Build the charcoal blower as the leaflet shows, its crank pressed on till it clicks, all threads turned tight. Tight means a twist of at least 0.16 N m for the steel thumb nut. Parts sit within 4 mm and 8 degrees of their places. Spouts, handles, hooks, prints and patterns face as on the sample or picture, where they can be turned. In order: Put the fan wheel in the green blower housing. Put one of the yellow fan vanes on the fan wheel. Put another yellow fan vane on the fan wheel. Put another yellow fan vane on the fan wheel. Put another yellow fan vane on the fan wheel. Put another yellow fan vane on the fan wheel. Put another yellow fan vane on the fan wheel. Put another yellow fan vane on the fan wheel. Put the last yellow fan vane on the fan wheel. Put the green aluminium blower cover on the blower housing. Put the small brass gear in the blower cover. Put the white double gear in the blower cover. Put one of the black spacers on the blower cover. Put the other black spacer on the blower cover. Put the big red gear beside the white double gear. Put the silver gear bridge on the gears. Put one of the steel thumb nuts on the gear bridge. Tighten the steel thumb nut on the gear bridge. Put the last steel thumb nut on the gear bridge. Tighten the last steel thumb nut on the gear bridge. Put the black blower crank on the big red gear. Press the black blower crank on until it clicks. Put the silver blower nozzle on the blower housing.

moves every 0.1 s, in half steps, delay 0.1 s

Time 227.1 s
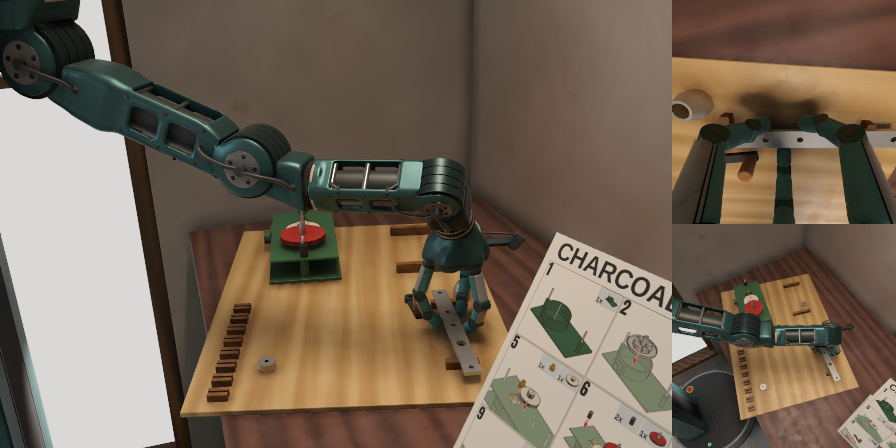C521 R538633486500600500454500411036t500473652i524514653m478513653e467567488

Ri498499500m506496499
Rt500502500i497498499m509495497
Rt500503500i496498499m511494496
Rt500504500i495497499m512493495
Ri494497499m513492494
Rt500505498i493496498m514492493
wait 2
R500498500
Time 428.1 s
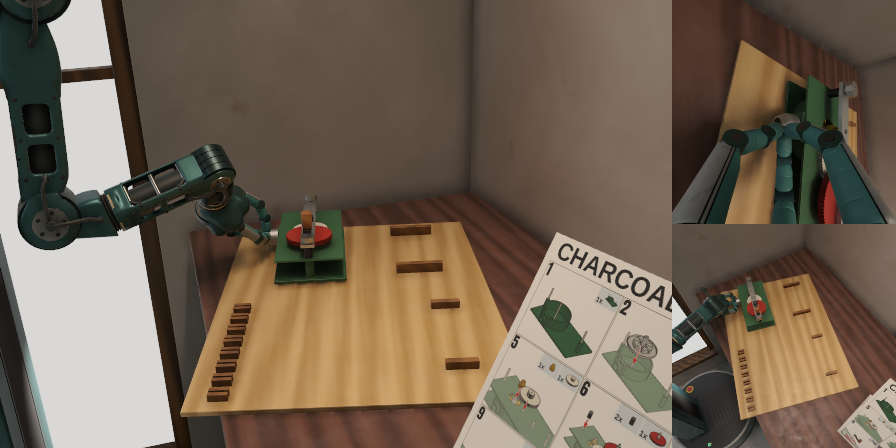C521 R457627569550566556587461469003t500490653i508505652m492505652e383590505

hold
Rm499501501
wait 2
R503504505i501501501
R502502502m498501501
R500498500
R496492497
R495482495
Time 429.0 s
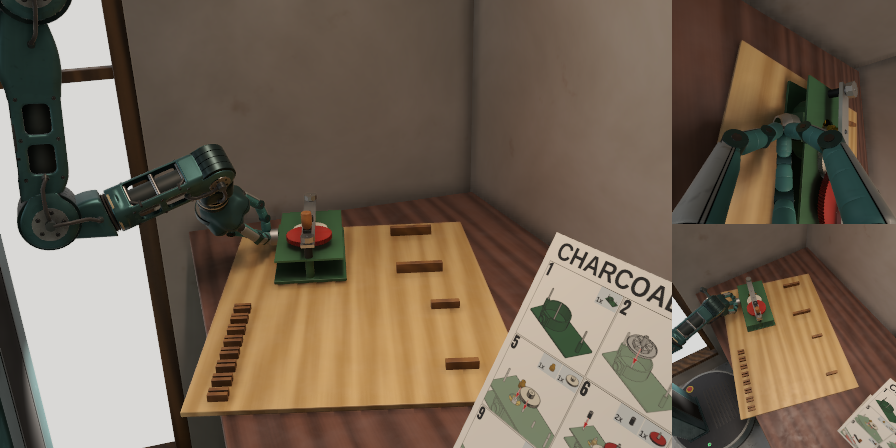C521 R457627569550566556587461469004t500490653i509505653m491505653e383590505

R493474493m501500500
R495474493i499500500
R497482495
hold
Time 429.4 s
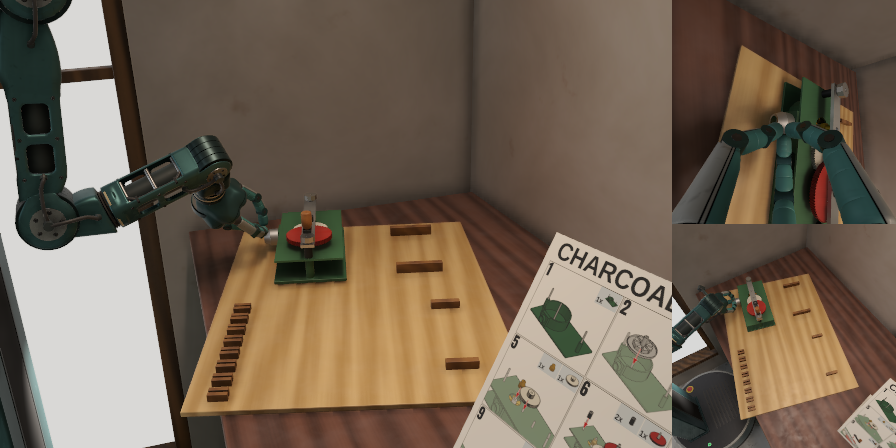C521 R455622567549566556587462469004t500490653i509505653m491505653e382590505

hold
R500498500
R500498500
Rt500503500i497498500m504498500
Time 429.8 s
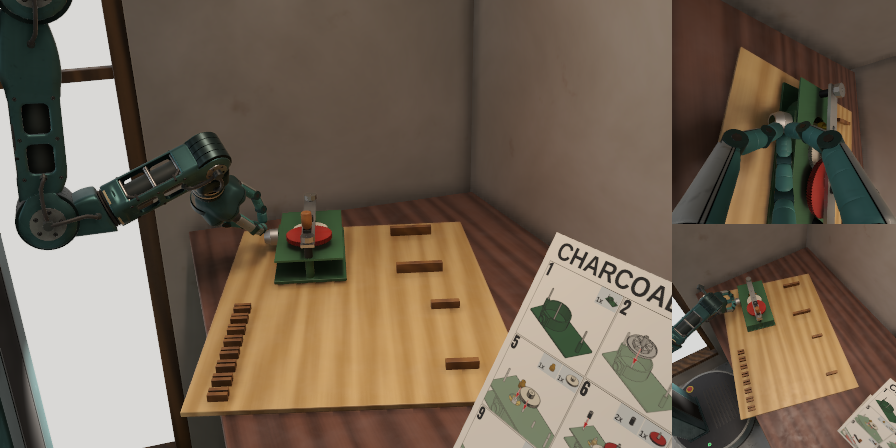C521 R455621567549566556587462469003t500490653i508505653m491505653e382590505

R499502496501504504500t500506500i495497500m505497500
R498502487500508508500t500502500i498499499m503499499
R498502477501514514500t500505497i493496496m507496496
R496504469502518521500t500506497i492496496
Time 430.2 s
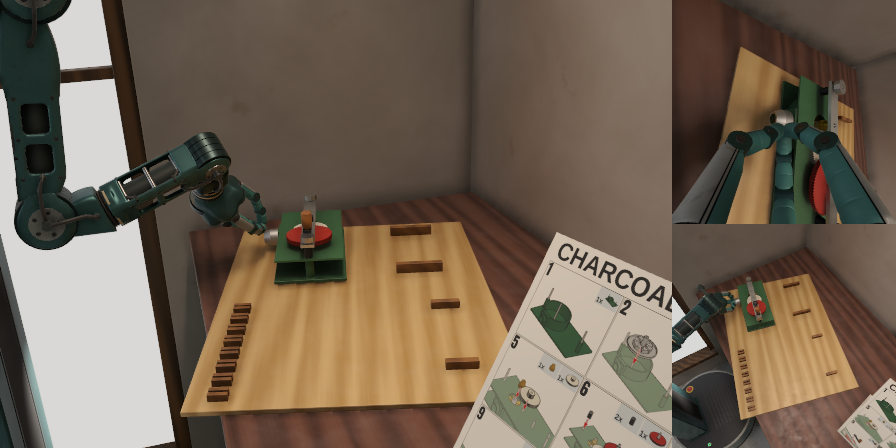C521 R455622565549568555587465465000t500492654i507504654m493504654e382590505

R494506456505526529500m507496496
R491506448504534535500
R491508441503540539500
R491510437502544541500
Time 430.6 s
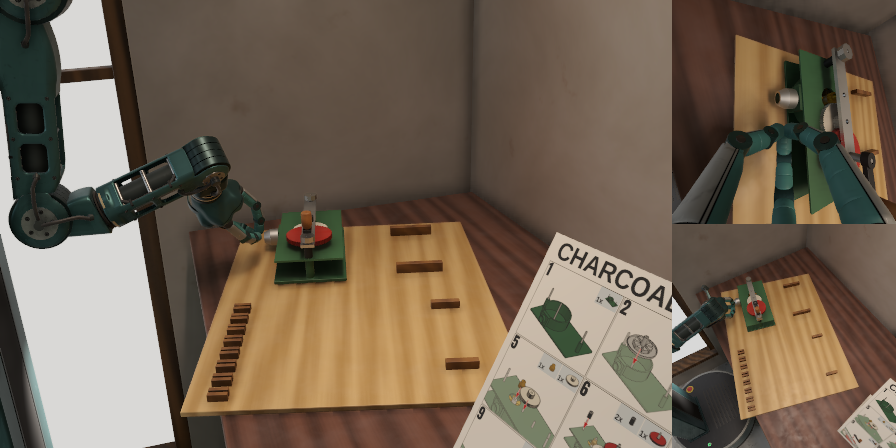C521 R453623556543577547584486447000t500492653i507504654m493504653e380590507

R492510435502548541500
R492508435501550539500
R491508437499552536500
R491508439498552534500t500505497
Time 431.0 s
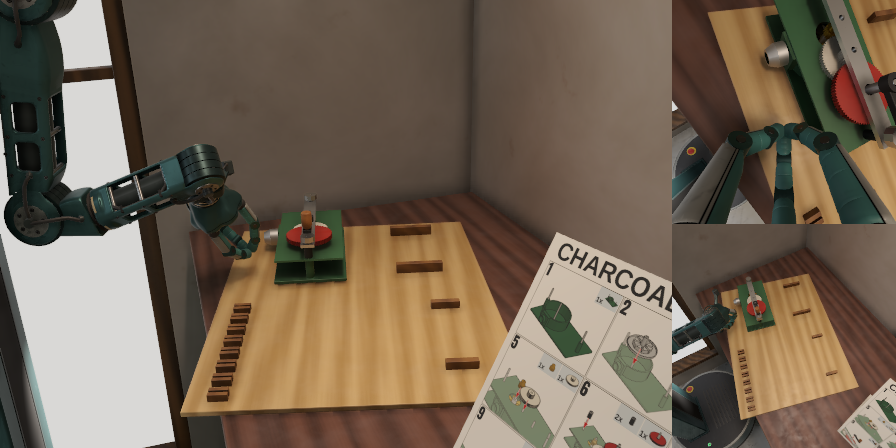C521 R451625542533588535561508421000t500492653i507504654m493504653e378590510

R493508442496552532500
R492508444494554531500i494496496
R492508444494556531500
R492508444493556529500
